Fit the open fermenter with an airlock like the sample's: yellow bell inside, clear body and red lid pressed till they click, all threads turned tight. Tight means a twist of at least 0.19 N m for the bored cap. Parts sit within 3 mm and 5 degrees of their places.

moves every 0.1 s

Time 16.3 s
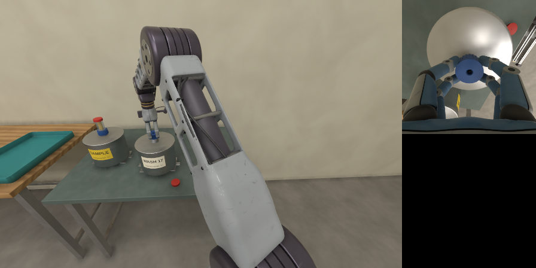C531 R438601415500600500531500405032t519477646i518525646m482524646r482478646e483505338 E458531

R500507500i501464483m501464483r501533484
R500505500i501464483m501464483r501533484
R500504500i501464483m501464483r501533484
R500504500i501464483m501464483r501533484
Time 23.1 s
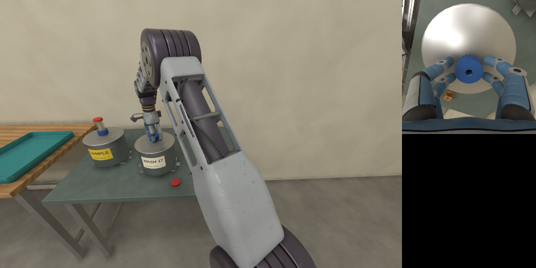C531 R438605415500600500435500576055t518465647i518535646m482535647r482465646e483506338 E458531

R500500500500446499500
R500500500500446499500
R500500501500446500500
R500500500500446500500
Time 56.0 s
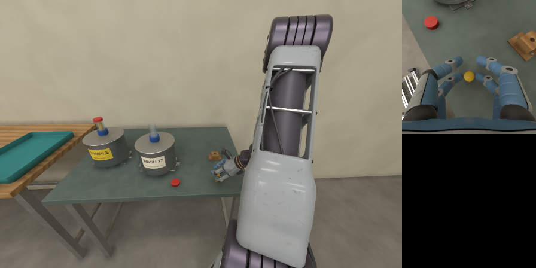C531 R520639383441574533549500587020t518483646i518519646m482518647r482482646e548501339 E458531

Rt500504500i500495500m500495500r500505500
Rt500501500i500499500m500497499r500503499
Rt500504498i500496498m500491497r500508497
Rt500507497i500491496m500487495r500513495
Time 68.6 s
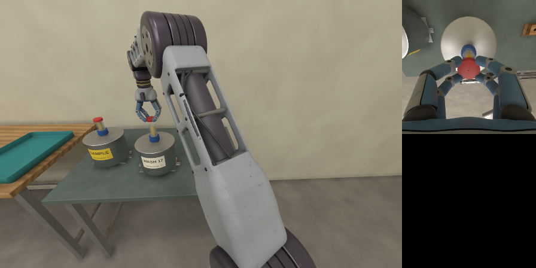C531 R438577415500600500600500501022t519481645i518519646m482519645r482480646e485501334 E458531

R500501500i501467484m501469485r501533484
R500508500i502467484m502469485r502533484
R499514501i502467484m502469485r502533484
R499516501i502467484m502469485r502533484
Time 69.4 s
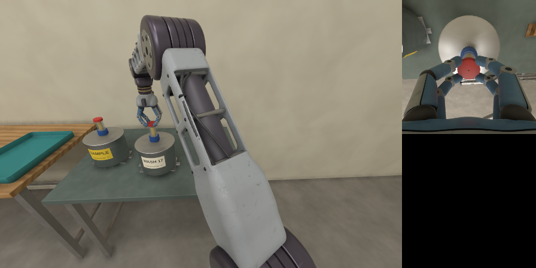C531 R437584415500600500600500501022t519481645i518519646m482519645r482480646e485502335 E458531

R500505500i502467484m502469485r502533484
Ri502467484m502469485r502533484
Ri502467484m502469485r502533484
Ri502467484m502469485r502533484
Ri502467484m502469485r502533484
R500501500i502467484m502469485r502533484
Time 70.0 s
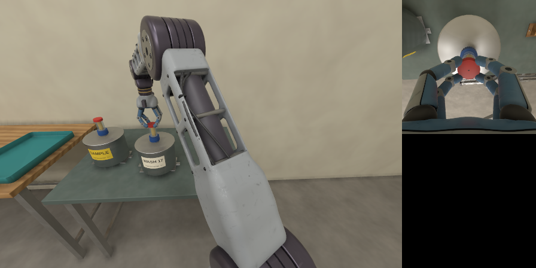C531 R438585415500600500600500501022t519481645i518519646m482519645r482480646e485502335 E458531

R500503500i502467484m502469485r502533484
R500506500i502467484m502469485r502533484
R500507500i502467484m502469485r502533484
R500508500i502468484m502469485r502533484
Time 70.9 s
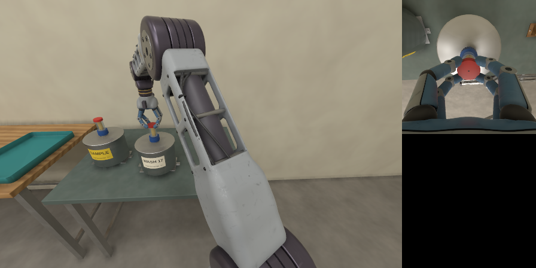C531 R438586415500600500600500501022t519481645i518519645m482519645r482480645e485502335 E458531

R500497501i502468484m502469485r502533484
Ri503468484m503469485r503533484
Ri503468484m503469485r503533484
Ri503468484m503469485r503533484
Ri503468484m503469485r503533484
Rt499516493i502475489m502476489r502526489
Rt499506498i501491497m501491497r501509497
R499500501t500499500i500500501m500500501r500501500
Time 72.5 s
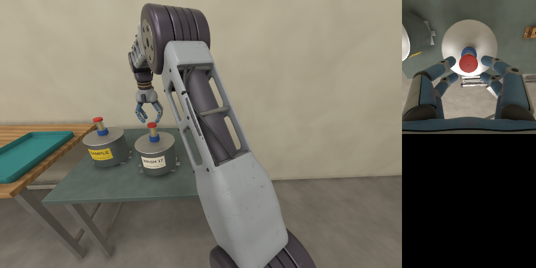C531 R439577415497600507600503500050t518467646i518533646m482533647r482467647e488497330 E458531

R529466498524504514500t500489500i500511500m500511500r500489500
R536475498527505515500t500489500i500511500m500511500r500489500
R541486498526506514500m500508500
R541494498524506512500i500505500m500505500r500495500
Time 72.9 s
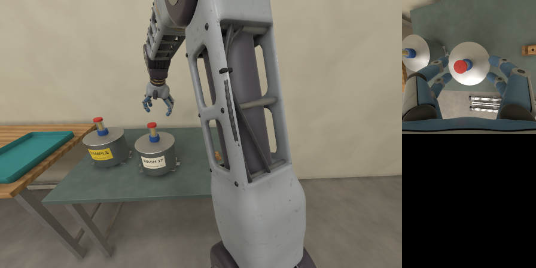C531 R452565415479589542597524499076t518454646i518546647m482546647r482454647e505480308 E458531

R535499499518506508500
R527499499513505505500
R515501501
R505501500502501501500
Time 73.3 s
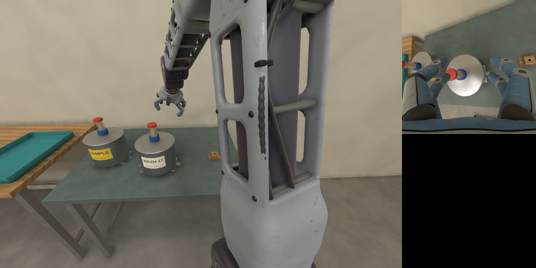C531 R463565415475577559595532498079t518453646i518547647m482547647r482453647e511476298 E458531

hold
R500500500
hold
hold
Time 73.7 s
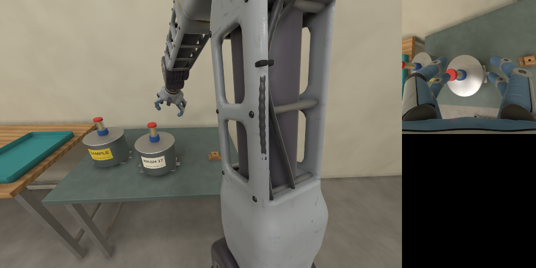C531 R463565415475577559595532498079t518453646i518547647m482547647r482452647e512476298 E458531

hold
hold
hold
hold
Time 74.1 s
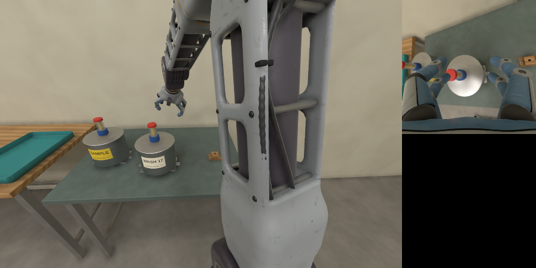C531 R463565415475577559595532497079t518453646i518547647m482547647r482452647e512476298 E458531

done
